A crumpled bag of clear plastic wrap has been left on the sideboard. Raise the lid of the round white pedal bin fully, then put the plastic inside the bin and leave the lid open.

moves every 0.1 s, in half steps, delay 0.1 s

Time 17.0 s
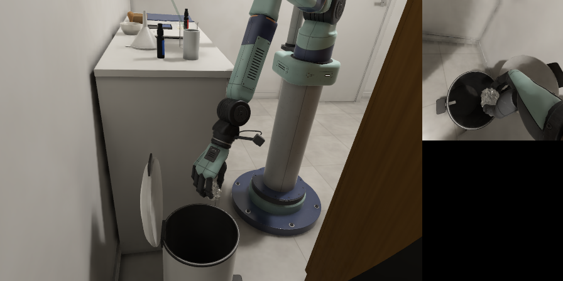C530 R514635408507599509439512421031t515519625i521565626m503566626r487559622l472559609e548493465

R501608484
R499604488500504500500
R495598492
R492594493
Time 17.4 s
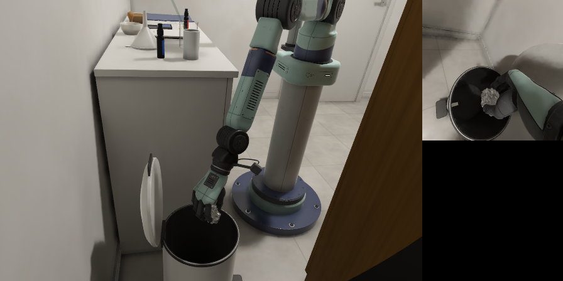C530 R515654405508599509437512423031t515519625i521565626m503566626r487559622l472559609e551513460

R488590497
R488590499
R486588499
R490580499
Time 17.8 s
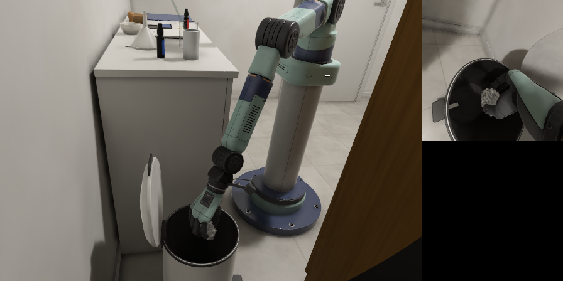C530 R513671405508599510437513423031t515519625i521565626m503566626r487559622l472559609e553532460

R490566499
R494542500
hold
hold
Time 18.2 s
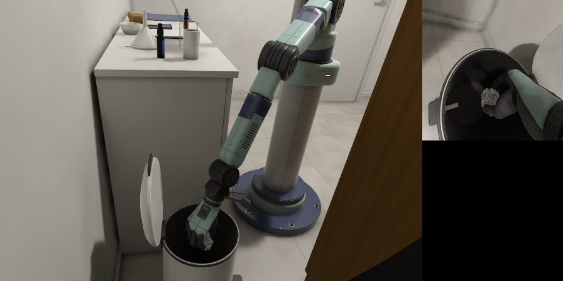C530 R511682404508599509437512423031t515519625i521565626m503566626r487559622l472559609e558549463

hold
Rt500507499i500497499l500501500
Rt499500500i500505501m500505501r500508501l499509502
Rt499487500i500520501m500519501r500520502l499523502
Rt500480499i500529499m501527499r501531500l499533498
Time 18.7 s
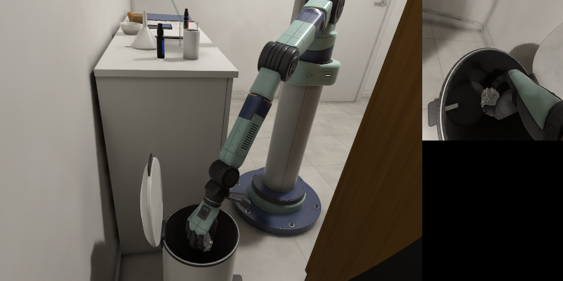C530 R511682404508599509437512423038t515517625i521569627m503570627r487564623l471564611e558549463

Rt500481498i500526497m501523498l501522497
Rt500488499i500514498m500514498r501514499l502515495
Rt500496499r500510498l501508497
Rm500501500
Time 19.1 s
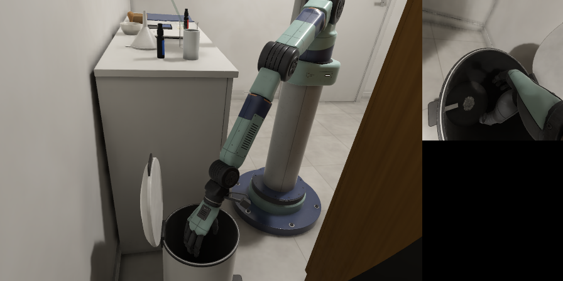C530 R511682404508599509437512423086t515496624i521597625m504596625r488592623l472594607e558549463

R500496500t500501500i500499500
R500476500r500501500
R500452500
R498422498
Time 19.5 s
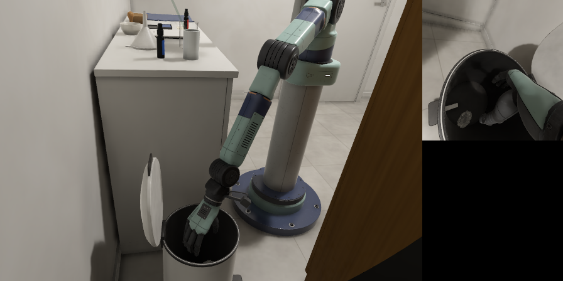C530 R511680404508599509437512423084t515497624i521596625m504597625r487597621l472598606e558548463

R502402500
R504388498
R508384501
R518384501
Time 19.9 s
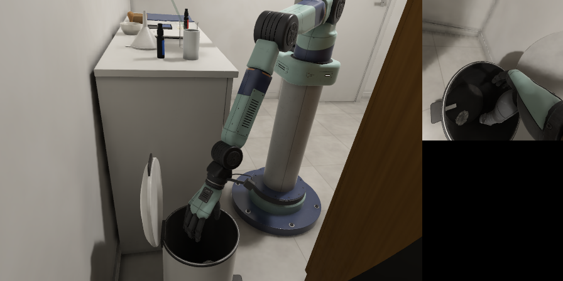C530 R512662404507599509437511423084t515497624i521596625m504597625r487597622l472598606e552528461

R530384504
R544388503
R550394504
R548412504
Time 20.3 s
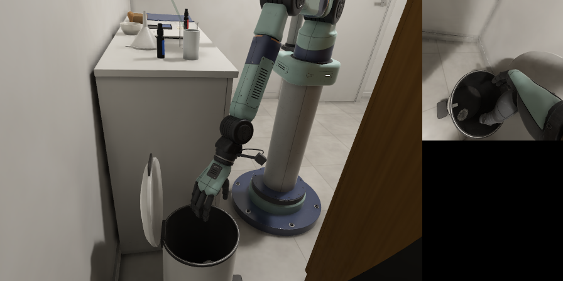C530 R517641405507599509437511423084t515497624i521596625m504597625r487597622l472598606e552504459

R538432503
R522462502
hold
hold
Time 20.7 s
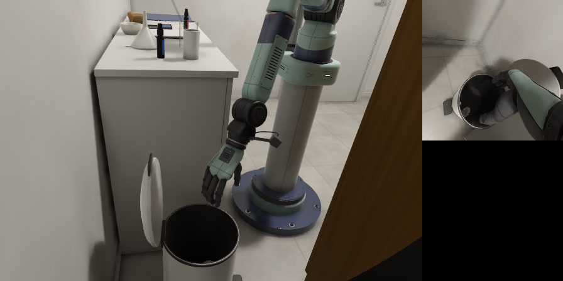C530 R524630405508599509437512423084t515497624i521596625m504597625r487597622l472598606e558490459

R498500500
hold
hold
hold
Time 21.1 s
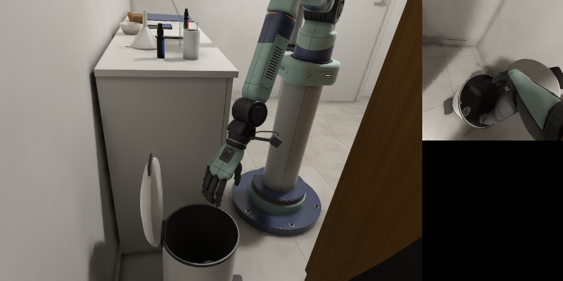C530 R524630405508599509437512423084t515497624i521596625m504597625r487597622l472598606e558489458

hold
hold
hold
hold
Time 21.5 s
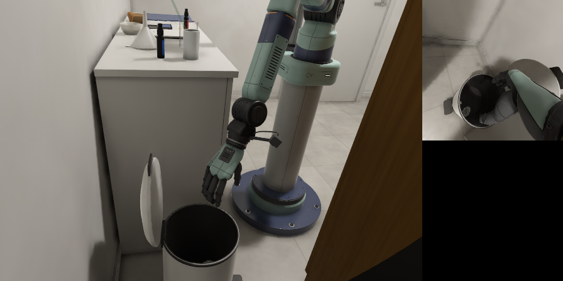C530 R524630405508599509437512423084t515497624i521596625m504597625r487597622l472598606e558489458

done
